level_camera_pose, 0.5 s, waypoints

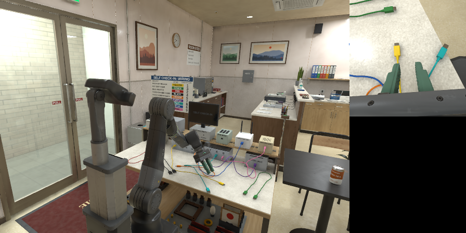R 222 584 1032, 45 77 -46, -71 0 -70, 26. Base. Camera 656, 0 24 97, 100 -2 0
R555646508545577454429500430026 B500500500

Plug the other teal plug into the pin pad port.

R548649490510576436401500484026
